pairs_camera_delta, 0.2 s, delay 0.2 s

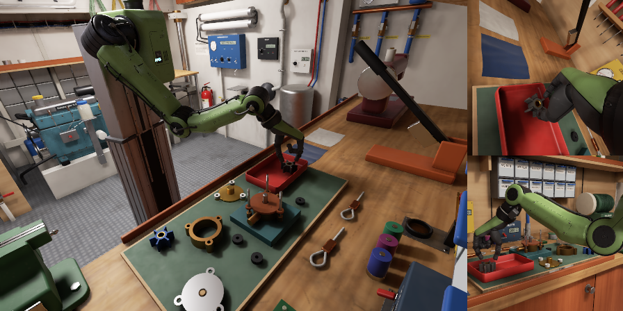R 182 9 751, 7 92 38, 100 -7 0, 19, tips 15 23 124, 15 71 125, 6 43 72, -10 41 65. Camera 1347, -6 -87 -48

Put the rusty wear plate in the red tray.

position x=-31 y=-3 z=-72 rotation rx=+1.7 ry=+11.7 rz=+5.8 grip=+1 thumb thumb_x=+0 thumb_y=+0 thumb_z=+0 index index_x=+0 index_y=+0 index_z=+0 middle middle_x=+0 middle_y=+0 middle_z=+2 ring ring_x=+0 ring_y=+0 ring_z=+0
